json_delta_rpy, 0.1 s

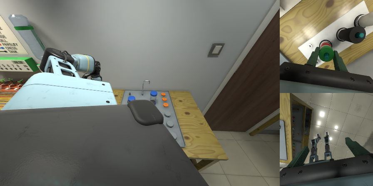R 325 -168 348, 0 0 -100, 0 -100 0, 110. L 40 817 124, -16 -5 -99, -28 96 0, 40. Base. Head 66 39. Camera 114 78 609, 32 71 -63, 91 -41 0

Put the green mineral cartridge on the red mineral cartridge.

{"left": {"position": {"x": -0.1, "y": 0.1, "z": -7.1}, "grip": 0.31}}
